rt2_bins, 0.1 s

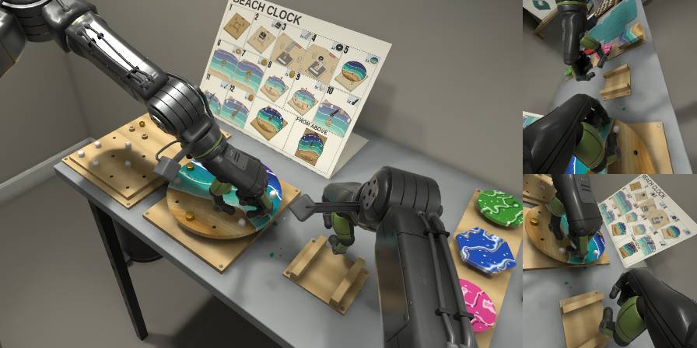R 555 -126 77, 0 0 -100, 52 85 0, 8, tips 18 31 106, 18 63 108, 6 44 74, -10 41 66, -21 39 59. L 471 8 56, 0 1 -100, -68 73 1, 8, tips 18 -30 106, 18 -64 108, 7 -43 73, -10 -41 63, -22 -39 58. Base. Camera 204 -349 571, 48 56 -68, 79 -61 6

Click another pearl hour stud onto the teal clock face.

0 128 128 128 128 128 128 234 128 128 128 128 128 128 128 128 128 128 128 128 128 128 128 124 142 132 128 128 128 233 128 128 128 128 128 128 128 128 128 128 128 129 128 128 128 128 128 128
